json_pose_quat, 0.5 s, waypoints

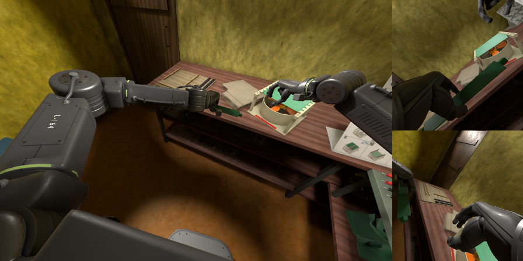R 636 -159 1088, 21 26 -94, 86 41 31, 25, tips 13 20 104, 20 58 105, 6 58 105, -9 34 55, -18 33 50. L 622 56 1016, 32 -11 -94, -91 23 -34, 12, tips 13 -22 104, 13 -58 105, 6 -37 58, -9 -35 51, -18 -34 46. Base. Head 14 49. Camera 135 18 1413, 64 16 -76, 25 -97 0
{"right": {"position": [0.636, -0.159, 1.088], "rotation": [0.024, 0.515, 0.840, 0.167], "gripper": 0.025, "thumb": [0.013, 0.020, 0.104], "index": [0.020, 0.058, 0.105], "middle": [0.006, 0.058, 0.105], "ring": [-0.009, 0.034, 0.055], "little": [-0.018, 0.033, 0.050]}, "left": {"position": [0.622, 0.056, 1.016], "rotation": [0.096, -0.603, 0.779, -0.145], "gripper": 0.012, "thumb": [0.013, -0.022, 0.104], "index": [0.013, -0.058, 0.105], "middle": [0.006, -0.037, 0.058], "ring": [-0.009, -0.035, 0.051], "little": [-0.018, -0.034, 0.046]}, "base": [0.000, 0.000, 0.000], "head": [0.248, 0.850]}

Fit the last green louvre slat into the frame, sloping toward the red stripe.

{"right": {"position": [0.633, -0.159, 1.090], "rotation": [0.026, 0.515, 0.840, 0.167], "gripper": 0.026, "index": [0.020, 0.059, 0.105], "little": [-0.018, 0.033, 0.049]}, "left": {"position": [0.619, 0.056, 1.018], "rotation": [0.097, -0.603, 0.779, -0.146], "gripper": 0.000, "thumb": [0.013, -0.027, 0.103], "index": [0.013, -0.054, 0.105], "middle": [0.006, -0.037, 0.057], "little": [-0.017, -0.034, 0.046]}, "base": [0.039, -0.014, -0.068], "head": [0.246, 0.849]}
